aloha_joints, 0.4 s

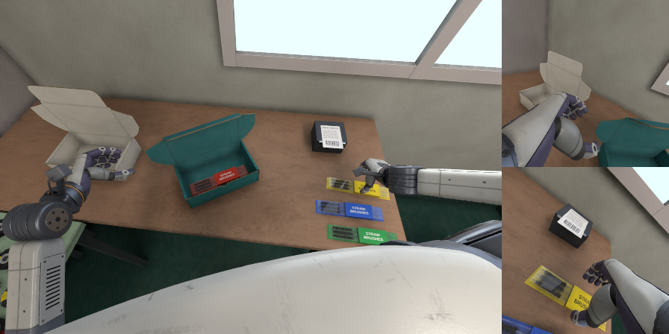R joints -8 85 -41 110 8 -39 100, 379 -489 57, 0 0 -100, 90 -44 0, 63, tips 15 8 124, 21 85 125, 4 85 126, -12 87 122, -27 86 110. L joints -8 24 7 124 35 -51 52, 519 243 236, 44 -66 -61, -87 -48 -10, 59, tips 16 -10 125, 21 -83 126, 4 -84 126, -13 -84 122, -28 -86 109. Torso joints 772. Base. Head -14 57. Camera 117 -16 720, 52 -13 -84, -24 -97 0
[-0.145, 0.413, 0.120, 2.166, 0.604, -0.891, 0.915, 0.61, 0.016, -0.010, 0.125, 0.021, -0.083, 0.126, 0.004, -0.084, 0.126, -0.013, -0.084, 0.122, -0.028, -0.086, 0.109, -0.147, 1.486, -0.722, 1.917, 0.136, -0.687, 1.750, 0.65, 0.015, 0.008, 0.124, 0.021, 0.085, 0.125, 0.004, 0.085, 0.126, -0.012, 0.087, 0.122, -0.027, 0.086, 0.110, 0.772, 0.000, 0.000, 0.000, -0.247, 0.999]

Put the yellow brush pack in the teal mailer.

[-0.146, 0.413, 0.120, 2.166, 0.604, -0.891, 0.915, 0.61, 0.015, -0.010, 0.125, 0.022, -0.084, 0.125, 0.004, -0.084, 0.126, -0.012, -0.084, 0.121, -0.028, -0.086, 0.109, -0.140, 1.367, -0.732, 1.796, 0.080, -0.642, 1.704, 0.51, 0.015, 0.014, 0.124, 0.021, 0.078, 0.125, 0.004, 0.077, 0.126, -0.012, 0.079, 0.122, -0.028, 0.088, 0.109, 0.772, 0.000, 0.000, 0.000, -0.247, 0.999]
